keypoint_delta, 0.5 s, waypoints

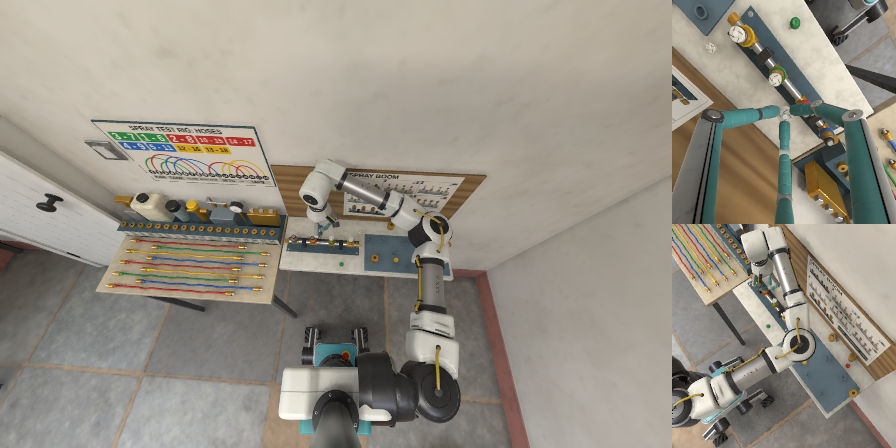R -59 832 424, 1 100 7, -96 3 -28, 14, tips 0 -13 198, 13 7 198, -10 7 199. Base. Camera 980, 0 88 47, 100 0 0

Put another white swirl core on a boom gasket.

R457546492485500496511499503t501515495i478487490m520487491 B500500500
